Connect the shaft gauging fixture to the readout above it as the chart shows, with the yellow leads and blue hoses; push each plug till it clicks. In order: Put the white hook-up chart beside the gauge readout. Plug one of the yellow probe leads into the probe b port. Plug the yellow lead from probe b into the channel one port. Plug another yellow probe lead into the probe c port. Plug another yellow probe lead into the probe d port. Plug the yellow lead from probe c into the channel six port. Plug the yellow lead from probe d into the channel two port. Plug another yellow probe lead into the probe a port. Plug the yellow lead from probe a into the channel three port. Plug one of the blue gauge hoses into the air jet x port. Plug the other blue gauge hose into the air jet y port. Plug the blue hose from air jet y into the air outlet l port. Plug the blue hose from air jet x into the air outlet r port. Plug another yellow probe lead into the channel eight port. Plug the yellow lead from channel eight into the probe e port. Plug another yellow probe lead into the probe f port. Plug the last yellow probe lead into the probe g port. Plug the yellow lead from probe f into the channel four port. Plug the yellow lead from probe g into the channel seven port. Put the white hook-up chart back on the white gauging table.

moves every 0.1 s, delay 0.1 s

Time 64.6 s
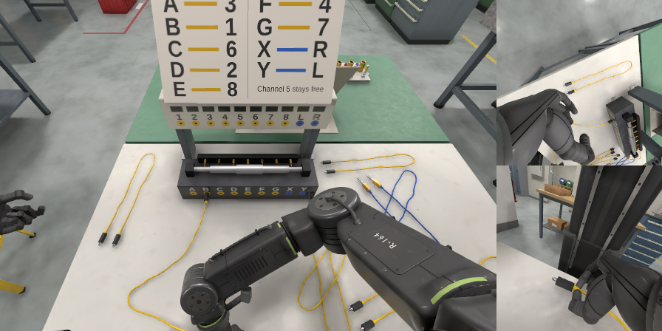C552 R496658249540592500499501400000t515529590i516543591m506537556r492534551l482533546e541596297 L389606312592516536517402499023t513485590i514436591m505464563r492466556l482467550e370536233 E500553

Rm500500498r500500498l500500498
hold
Rm500501498r500500498l500501499
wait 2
R501488499
R500475500501499500500r500501499l500501499e497485511
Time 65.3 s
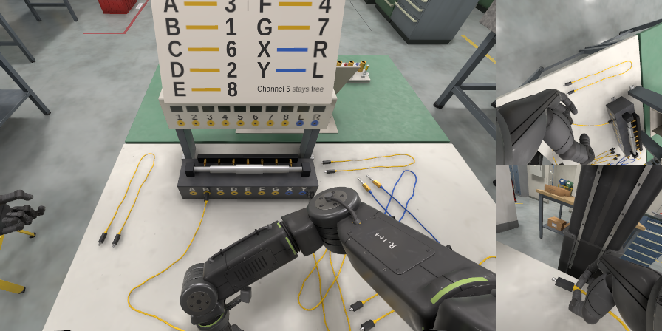C552 R496658249540592500499500400000t515529590i516543591m506538553r492534548l482534544e541595297 L389606312592516536517402499023t513485590i514436591m505464563r492466556l482467550e370536233 E500553

R499459503503496501500e490471520
R496450507507491503500t501507497i502493496e481458525
R494448511510487505500t501508496i502491495r499501499e476450525
R492450516512484508500t501510496i502490494e475446522
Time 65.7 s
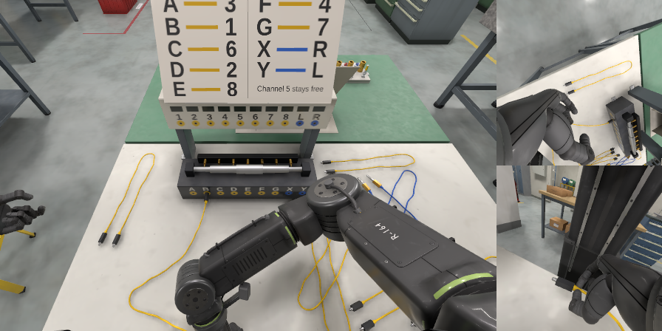C552 R495646251538592506504505400000t515529590i516543591m506538553r492535547l482535543e537584304 L389605312592516536517402499023t513485590i514436591m505464563r492466556l482467550e370536233 E500553

R489454521512483510500t501511495i502489493e478446519
R487459525512482512500t502513494i503488492r500501500e483448516
R485462530511483514500t502514493i503487491e490451513
R483466535511483515500e496455511
